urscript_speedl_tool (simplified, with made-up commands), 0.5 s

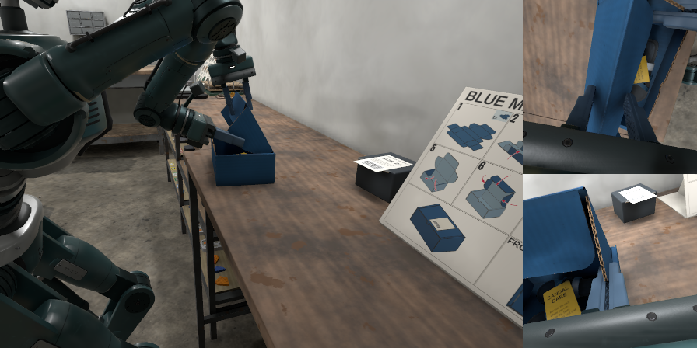R -50 227 778, 90 38 20, 23 -3 -97, 2. L -50 168 888, 24 97 4, -96 24 -17, 38. Base. Camera 339, 1 37 93, 100 -2 0

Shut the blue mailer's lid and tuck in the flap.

right: speedl(in_tool([-0.031, 0.001, -0.058, 0.10, -0.07, -0.04]), a=5)
right: rq_move(225)
left: speedl(in_tool([0.001, 0.000, 0.000, 0.01, 0.00, 0.00]), a=5)
left: rq_move(168)
set_base([0.000, 0.000, 0.000])
